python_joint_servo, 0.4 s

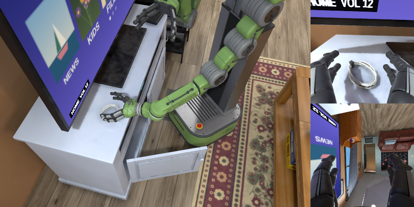R joints -35 -17 67 113 142 113 53, 475 64 1192, 78 52 -34, -55 83 0, 126, tips 18 -74 147, 18 74 147, -18 74 147, -18 -74 147. L joints -1 16 9 54 95 -50 11, 703 17 786, 68 -69 -24, -71 -70 0, 113, tips 18 65 146, 18 -64 146, -18 -64 146, -18 64 147. Torso joints 655. Camera 854 715 1821, -28 -48 -83, -86 50 0
right.servo_j([-0.605, -0.305, 1.164, 1.979, 2.478, 1.964, 0.929])
right.gripper.move(0.126)
right.move_thumb(0.018, -0.074, 0.147)
right.move_index(0.018, 0.074, 0.147)
right.move_middle(-0.018, 0.074, 0.147)
right.move_ring(-0.018, -0.074, 0.147)
left.servo_j([-0.021, 0.281, 0.162, 0.938, 1.650, -0.873, 0.200])
left.gripper.move(0.113)
left.move_thumb(0.018, 0.065, 0.146)
left.move_index(0.018, -0.064, 0.146)
left.move_middle(-0.018, -0.064, 0.146)
left.move_ring(-0.018, 0.064, 0.147)
torso.move(0.655)

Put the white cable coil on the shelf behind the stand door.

left.servo_j([-0.024, 0.306, 0.132, 0.907, 1.686, -0.865, 0.146])
left.gripper.move(0.103)
left.move_thumb(0.018, 0.062, 0.147)
left.move_index(0.018, -0.059, 0.147)
left.move_middle(-0.018, -0.059, 0.147)
left.move_ring(-0.018, 0.060, 0.147)
